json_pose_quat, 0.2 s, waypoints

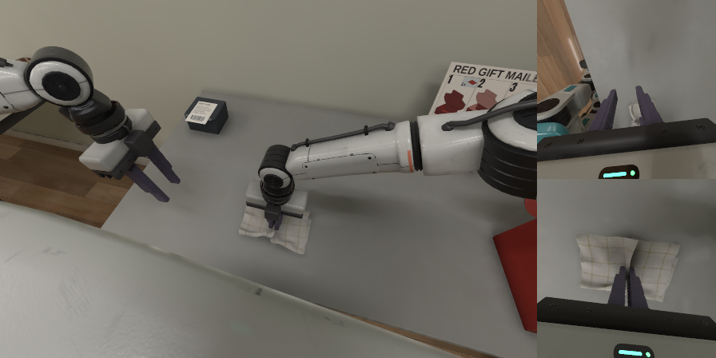R 372 80 14, 0 1 -100, 6 -100 -1, 6. L 319 321 163, 1 -18 -98, 100 6 0, 40. Base. Head 18 55. Camera 138 22 574, 55 18 -82, 31 -95 0
{"right": {"position": [0.372, 0.080, 0.014], "rotation": [0.003, -1.000, -0.029, -0.002], "gripper": 0.006}, "left": {"position": [0.319, 0.321, 0.163], "rotation": [0.066, 0.684, 0.724, -0.060], "gripper": 0.040}, "base": [0.000, 0.000, 0.000], "head": [0.314, 0.960]}

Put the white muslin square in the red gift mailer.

{"right": {"position": [0.372, 0.077, 0.012], "rotation": [0.001, -1.000, -0.030, -0.003], "gripper": 0.001}, "left": {"position": [0.318, 0.321, 0.162], "rotation": [0.062, 0.685, 0.724, -0.056]}, "base": [0.001, 0.000, 0.001]}
